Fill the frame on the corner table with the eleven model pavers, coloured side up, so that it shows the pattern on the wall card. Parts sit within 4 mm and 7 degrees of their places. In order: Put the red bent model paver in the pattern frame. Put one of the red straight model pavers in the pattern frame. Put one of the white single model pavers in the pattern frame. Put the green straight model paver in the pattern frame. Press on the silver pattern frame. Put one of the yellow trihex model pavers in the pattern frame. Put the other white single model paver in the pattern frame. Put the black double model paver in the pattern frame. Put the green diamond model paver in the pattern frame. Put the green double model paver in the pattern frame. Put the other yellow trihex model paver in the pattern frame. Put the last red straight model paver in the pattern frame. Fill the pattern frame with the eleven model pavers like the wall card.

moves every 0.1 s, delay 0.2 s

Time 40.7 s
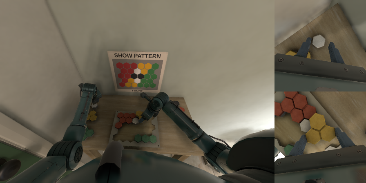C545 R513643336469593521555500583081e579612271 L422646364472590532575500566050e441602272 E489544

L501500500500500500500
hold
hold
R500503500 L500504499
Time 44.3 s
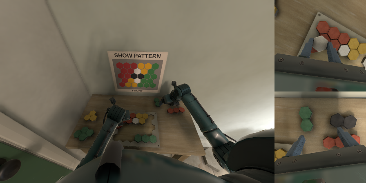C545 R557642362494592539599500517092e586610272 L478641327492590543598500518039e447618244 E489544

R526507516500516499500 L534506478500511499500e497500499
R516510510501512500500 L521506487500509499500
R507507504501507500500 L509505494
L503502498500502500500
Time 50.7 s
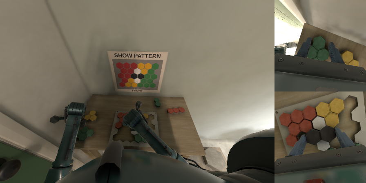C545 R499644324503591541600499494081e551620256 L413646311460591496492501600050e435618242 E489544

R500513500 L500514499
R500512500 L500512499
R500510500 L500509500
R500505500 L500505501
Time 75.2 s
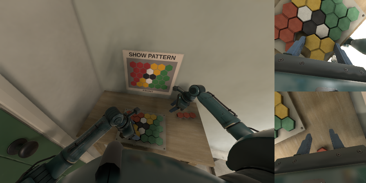C545 R562645353463592516541500591050e604598272 L500643311540591513532500405081e424611255 E489544

R537500478500509499500
R534501480499509499500 L502500499
R521504488 L501504500
R508509495 L501508500
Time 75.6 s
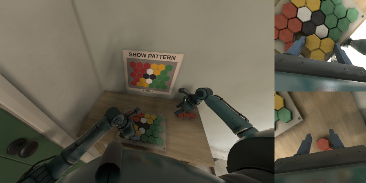C545 R571645347466592520549499587050e610595264 L500643311540591514533500406081e424611255 E489544

R501512499500500500500 L500511500500500499500
R499513500 L500512500
R499512500 L499511500
R500509501 L500508500
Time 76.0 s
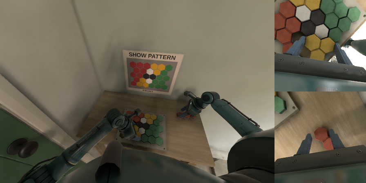C545 R576648344467592521553500585050e613594259 L501646311541590514533500406081e425611254 E489544

R500506500 L499505500
L500502500
L500500500
hold
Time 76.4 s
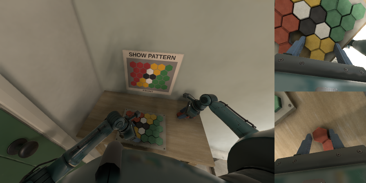C545 R576652344467592521553500585050e612596259 L501650311541590514533499406081e425612253 E489544

R500500500500500500481 L500500500500500500511
hold
hold
hold
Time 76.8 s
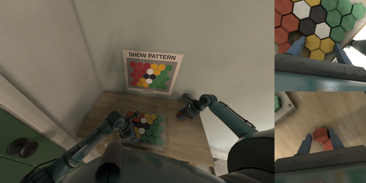C545 R576652344467592521553500585045e612596259 L501650311541590514533499406081e425612253 E489544

R500498500500500500490 L500498500
R500487500500500500490 L500488500
R500476500 L500477500500499500500
R495474498500497500500 L497477503500495500500
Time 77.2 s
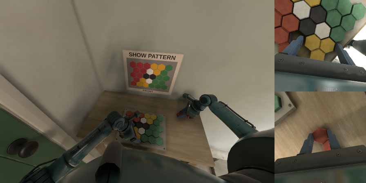C545 R576652344467592520553500585039e612596259 L501650311541590514533499406092e425612253 E489544

R487479495500494500500 L494483507500490500518
R473486491500491500500 L488489515500486500500
R461492486500489500500 L483492521500483499500
R454496484500488500500 L479495525501481499500
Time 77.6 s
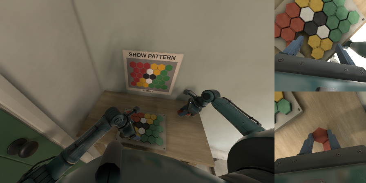C545 R574643343466592519549500587039e614593260 L500642312540590517539499408093e424611255 E489544

R452498483500488500500 L478497527501481500500
R452499483500488500500 L478498527500481500500
R452499483500488500500e481515509 L479498527500482499500
R452499483500488500500 L478498526501482499500
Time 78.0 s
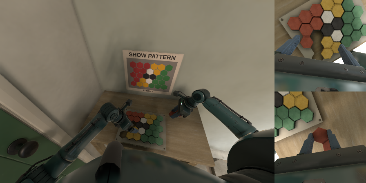C545 R556641337464592514535500594039e611596263 L492639322535590527562499421110e424611255 E489544

R452499482500488500500 L478498526501481500500
R453499483500488500500 L478497526501481500500
R452499483500488501500 L478497527501481500500
R452499483500489501500 L478497527501481500500
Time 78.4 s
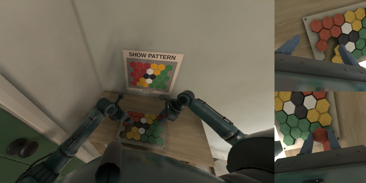C545 R536641330463592507518500598039e602601267 L483638333527590535580499440110e425610257 E489544

R452499483500489500500 L479498526501481500500
R452499483500488500500 L478498526501481500500
R453500483500488500500e465510512 L479497526501482500500
R453500483500488500500 L479497526501482500500
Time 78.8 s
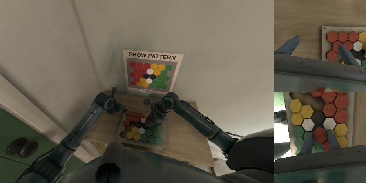C545 R516641323461592501502500600039e591606273 L474637344517589542593499464110e427609260 E489544

R452499483500488500500 L478497526501481500500
R454500484500488500500 L478497526501481500500
R457502485500489500500 L480497524501482500500
R468504488500490500500 L486498518501484500500
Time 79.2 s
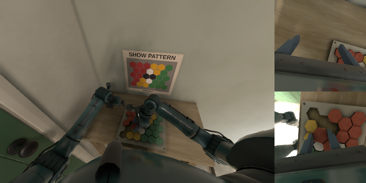C545 R496641316462592494484500599039e577610279 L465637355505589545600499491110e430606265 E489544

R480505492501492501500 L491499511501488501500
R491504497 L496499505500493501500
R497501499500499500500 L499499501500497500500
L500500500
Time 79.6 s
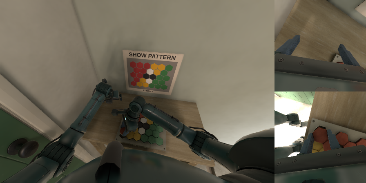C545 R482643311463592488469500595039e566610282 L459636363495589546599499513110e434603270 E489544

hold
R501500500
R501504499
R501508498
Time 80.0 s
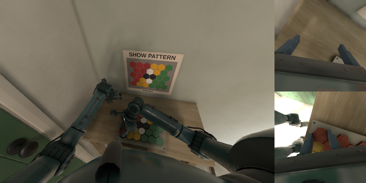C545 R481643311464592488469500595039e565610282 L458636364493589546599499516110e435603271 E489544

R501512498
R501513499
R500511500
R500508500501500499500
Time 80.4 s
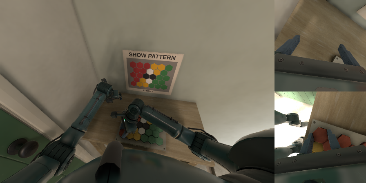C545 R481646311463592488469500595039e566611281 L458636364493589546599499516110e435603271 E489544

R500506500
R500503499500500500511
R500501500
hold
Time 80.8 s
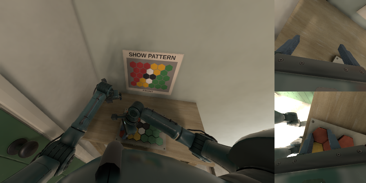C545 R481650311464593489469500595039e566611280 L458636364493589546599499516110e435603271 E489544

hold
R500498500
R500487500
R501477500500501500500
